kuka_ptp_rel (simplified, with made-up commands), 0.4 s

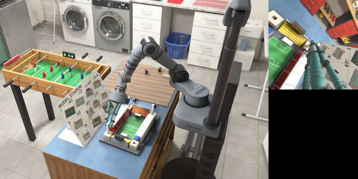R joints 27 -61 36 115 82 41 123, 489 329 110, 2 71 -70, 4 70 71, 25. Torso joints 757. Base. Camera -65 1269 1173, 31 -74 -60, -92 -39 1

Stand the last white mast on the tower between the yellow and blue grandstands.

PTP_REL {A1 0.72, A2 1.46, A3 -3.38, A4 1.87, A5 -4.42, A6 1.12, A7 1.91}
